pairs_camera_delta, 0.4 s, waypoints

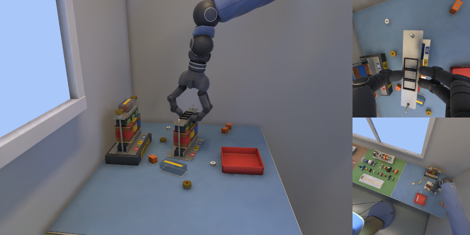R 39 -4 1027, -17 90 40, 93 29 -25, 33, tips 0 -29 160, 15 26 160, -15 26 160. Base. Camera 1322, -1 -94 -34

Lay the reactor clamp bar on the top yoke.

position x=-1 y=-4 z=-2 rotation rx=+0.0 ry=+0.0 rz=+0.1 grip=+13 thumb thumb_x=+0 thumb_y=-5 thumb_z=-1 index index_x=+0 index_y=+7 index_z=+0 middle middle_x=+0 middle_y=+7 middle_z=+0 | base forward=+0 left=+0 turn_left=+0.0
